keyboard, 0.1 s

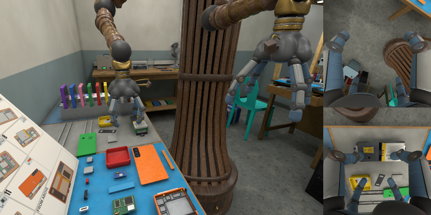R -152 313 648, 2 100 -3, -44 -2 -90, 107, tips 0 -63 178, 63 0 178, 0 63 179, -64 0 179. L 313 147 445, 0 100 0, -100 0 2, 195, tips 0 110 179, 110 0 179, 0 -110 179, -110 0 179. Base. Camera 362, 1 37 93, 100 -2 0

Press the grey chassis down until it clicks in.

R> f3
